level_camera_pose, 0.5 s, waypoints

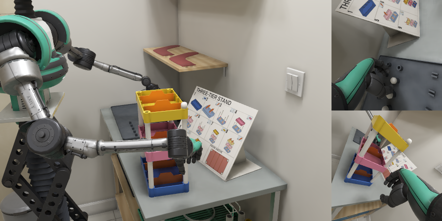R 39 509 880, 7 95 30, 22 -31 93, 29, tips 15 25 124, 21 69 125, 4 69 125, -12 70 122, -28 72 109. L -12 621 1619, 8 97 23, -93 -1 37, 36, tips 15 -22 124, 24 -72 125, 6 -72 125, -10 -40 66, -22 -40 60. Base. Camera 694, -1 34 94, 100 4 0
R510627470507595530522469593029t500500500i500500500m500500500r500500500l500500500 L497655655508597523407499537036t500500500i500500500m500500500r500500500l500500500 B500500500

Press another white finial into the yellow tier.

R510627470507595530522469593030 L498663656508597523407499537036
